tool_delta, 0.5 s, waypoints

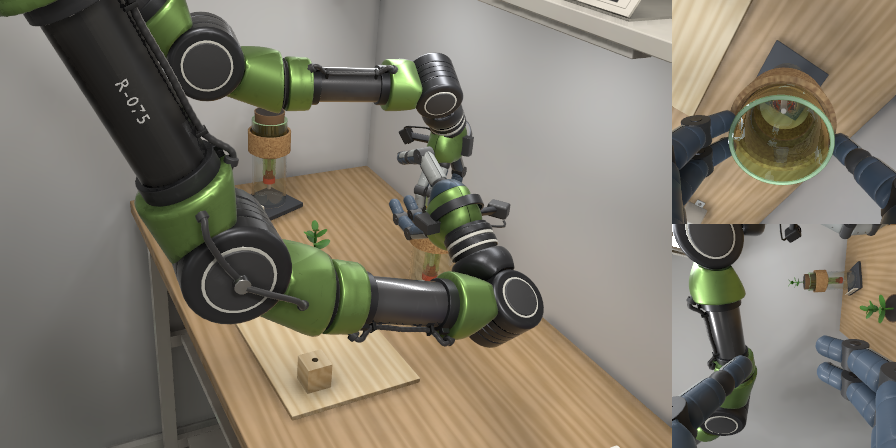R 117 430 909, -42 5 90, 7 100 -2, 50, tips 0 -34 145, 12 33 147, -12 33 147. L 209 573 1123, 1 100 -6, 56 4 82, 71, tips 0 44 144, 12 -45 146, -12 -45 146. Camera 778, 3 48 88, 100 -5 0

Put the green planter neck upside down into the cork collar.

R501500500500499500499t500501500i500500500m500501500 L500500502500500500513t500507501i500494500m500495500
